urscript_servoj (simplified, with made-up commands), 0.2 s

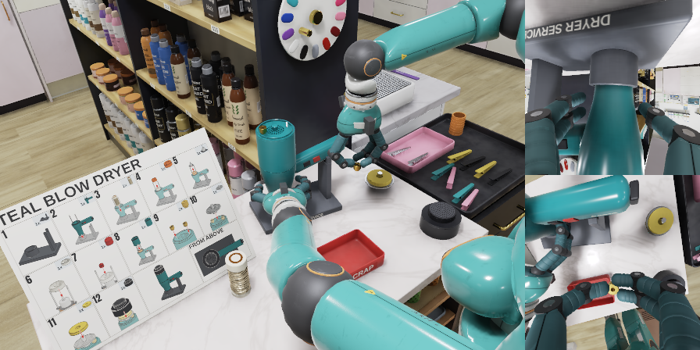R joints 81 90 -73 115 -83 80 -3, 405 -348 164, 2 0 -100, -70 -72 -1, 5, tips 0 -13 130, 12 7 130, -12 13 131. L joints 90 -4 -101 42 -41 -9 51, 571 -312 85, 50 -80 -34, 85 53 1, 74, tips 0 46 145, 12 -45 146, -12 -46 147. Torso joints 478. Base. Camera 197 410 735, 40 -69 -60, -89 -45 -8
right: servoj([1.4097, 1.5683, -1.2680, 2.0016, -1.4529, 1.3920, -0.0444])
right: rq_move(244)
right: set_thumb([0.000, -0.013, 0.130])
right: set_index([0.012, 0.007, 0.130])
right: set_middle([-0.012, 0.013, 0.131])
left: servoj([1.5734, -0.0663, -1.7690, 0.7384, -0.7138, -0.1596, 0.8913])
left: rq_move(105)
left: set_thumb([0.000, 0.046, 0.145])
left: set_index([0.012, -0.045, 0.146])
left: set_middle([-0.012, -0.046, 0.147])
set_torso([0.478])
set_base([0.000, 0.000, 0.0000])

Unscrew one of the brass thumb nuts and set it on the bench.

right: servoj([1.3312, 1.5762, -1.2956, 2.0515, -1.5177, 1.3119, 0.4548])
right: rq_move(255)
right: set_thumb([0.000, -0.010, 0.128])
right: set_index([0.012, 0.008, 0.130])
right: set_middle([-0.012, 0.008, 0.128])
left: servoj([1.5733, -0.0670, -1.7693, 0.7373, -0.7134, -0.1596, 0.8913])
left: rq_move(104)
